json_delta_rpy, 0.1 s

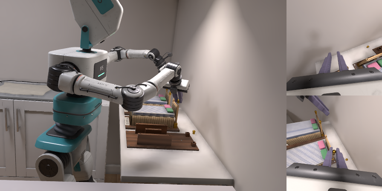R 542 163 1086, 19 65 -73, 96 -27 0, 15. L 536 419 1104, 71 1 -71, 0 -100 0, 24. Base. Camera 518 -1215 1473, -12 96 -27, 98 15 10

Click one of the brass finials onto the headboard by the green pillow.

{"right": {"position": {"x": 0.1, "y": 0.3, "z": -0.3}, "rotation": {"roll": 0.3, "pitch": 0.2, "yaw": 0.1}, "grip": 0.00}}
